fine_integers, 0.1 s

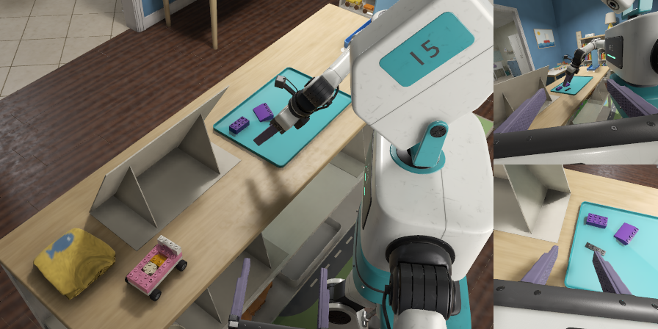R 405 -345 101, 51 -21 -83, -40 -92 -1, 72. L 281 225 303, 5 -100 -7, -100 -5 0, 128. Base. Camera 257 709 1099, 13 -67 -73, -98 -20 0
40472,-34470,10101,28467,-6012,8658,7237,28096,22479,30324,12982,-12340,12083,12800,0,0,0

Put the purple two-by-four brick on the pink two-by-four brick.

41365,-40758,9297,27837,-7258,8530,7236,28115,22477,30304,12970,-12350,12060,12800,-1,1,3
